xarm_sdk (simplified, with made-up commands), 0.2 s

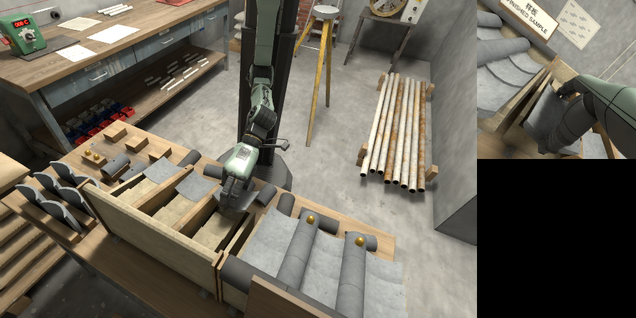R 703 38 145, 38 -10 -92, 89 -24 39, 105, tips 20 -5 149, 31 119 150, 8 119 150, -13 51 67. Base. Camera 1148 126 788, -68 -13 -72, -22 97 3
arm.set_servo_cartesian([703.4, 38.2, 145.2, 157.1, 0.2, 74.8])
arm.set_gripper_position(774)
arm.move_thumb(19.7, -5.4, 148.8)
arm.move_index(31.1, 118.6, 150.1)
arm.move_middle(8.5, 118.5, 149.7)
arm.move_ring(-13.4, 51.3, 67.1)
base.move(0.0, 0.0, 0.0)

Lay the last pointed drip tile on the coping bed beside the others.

arm.set_servo_cartesian([703.3, 37.5, 140.7, 156.5, -0.2, 75.3])
arm.set_gripper_position(667)
arm.move_thumb(19.5, 19.6, 151.6)
arm.move_index(29.7, 106.4, 152.0)
arm.move_middle(8.3, 107.1, 149.9)
arm.move_ring(-13.3, 50.5, 67.7)
